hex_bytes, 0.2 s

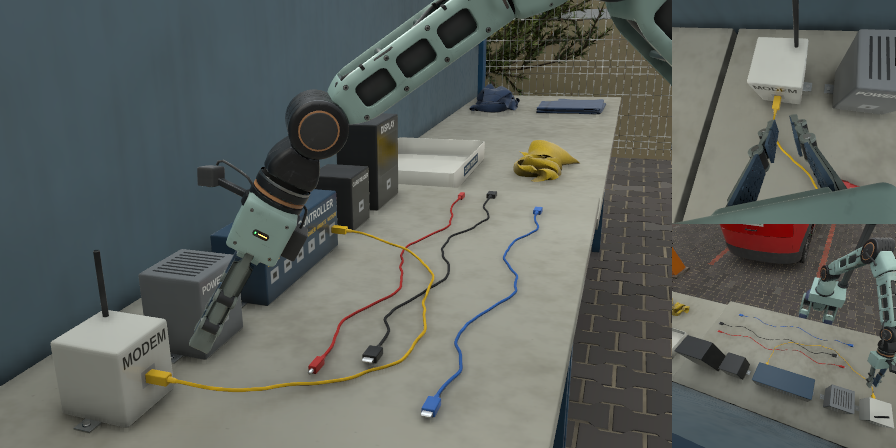R -168 380 789, -50 86 0, -1 -1 100, 24. Base. Camera 1345, -1 31 95, 100 4 0

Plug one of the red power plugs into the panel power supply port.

75588A7BD8EC7FF67CD3E800800800
